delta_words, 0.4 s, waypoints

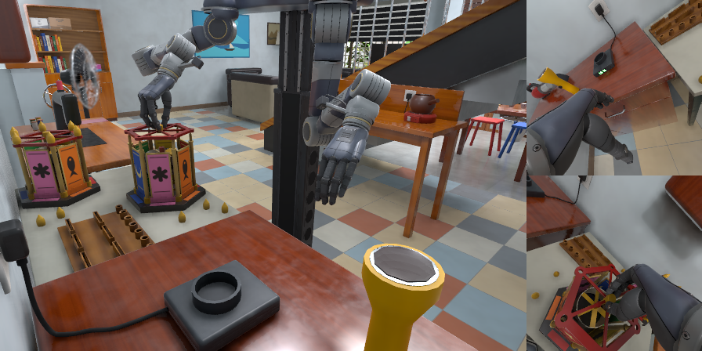R -301 206 920, 0 100 -3, -60 -2 -80, 11, tips 15 32 125, 24 57 126, 6 60 125, -10 43 56, -22 42 51. L 159 288 655, 0 100 0, 60 0 80, 96, tips 15 12 123, 21 -106 124, 4 -106 125, -13 -107 122, -28 -104 102. Base. Camera 1181, 0 37 93, 100 -1 0

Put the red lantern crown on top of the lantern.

R down 9 close 11t503516495i498492497m500493497r499500500l500500500 L right 0 B500500500
